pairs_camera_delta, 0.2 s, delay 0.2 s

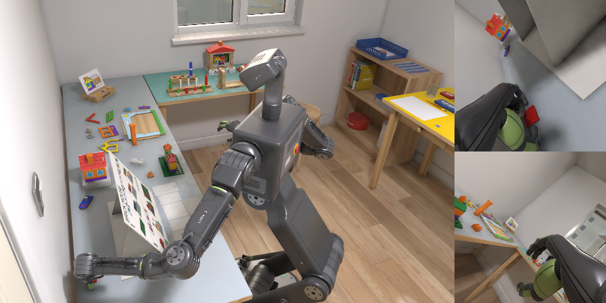R -13 -86 1907, -45 26 85, -60 -79 -8, 55, tips 15 12 124, 24 81 125, 6 81 125, -10 40 66, -22 39 60. L -467 441 1303, -19 83 52, 28 56 -78, 26, tips 17 -19 107, 16 -75 107, 6 -43 75, -10 -40 66, -21 -40 59. Base. Camera 1109, 3 -83 -56

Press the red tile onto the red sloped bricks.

R: position x=+0 y=+0 z=+0 rotation rx=+0.0 ry=+0.0 rz=+0.1 grip=+1 thumb thumb_x=+0 thumb_y=+0 thumb_z=+0 index index_x=+0 index_y=+0 index_z=+0 ring ring_x=+0 ring_y=+0 ring_z=-1 little little_x=+0 little_y=+0 little_z=+0 | L: position x=+0 y=+3 z=+3 rotation rx=+0.0 ry=-0.1 rz=+0.0 thumb thumb_x=-1 thumb_y=+0 thumb_z=+0 middle middle_x=+0 middle_y=+0 middle_z=+0 ring ring_x=+0 ring_y=+0 ring_z=+0 little little_x=-1 little_y=+0 little_z=+0 | base forward=+0 left=+0 turn_left=+0.0
